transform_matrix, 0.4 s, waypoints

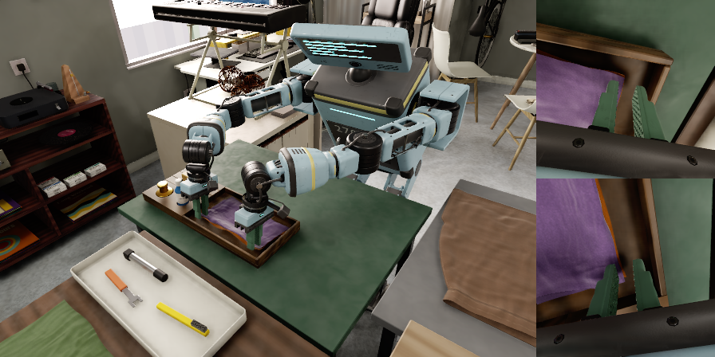R 694 -226 41, 15 3 -99, 99 0 15, 18. L 693 0 41, 14 -1 -99, 99 2 14, 18. Base. Camera 1206 545 755, -61 -57 -55, -65 76 -6
right matrix: -0.009 0.988 0.154 0.694 1.000 0.005 0.030 -0.226 0.029 0.154 -0.988 0.041; gripper: 0.018
left matrix: -0.023 0.990 0.140 0.693 1.000 0.024 -0.006 0.000 -0.009 0.140 -0.990 0.041; gripper: 0.018
base: 0.000 0.000 0.000

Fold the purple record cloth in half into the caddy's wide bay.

right matrix: -0.010 0.988 0.156 0.671 1.000 0.005 0.030 -0.230 0.029 0.156 -0.987 0.098; gripper: 0.050
left matrix: -0.022 0.990 0.140 0.671 1.000 0.023 -0.006 0.002 -0.010 0.140 -0.990 0.098; gripper: 0.050
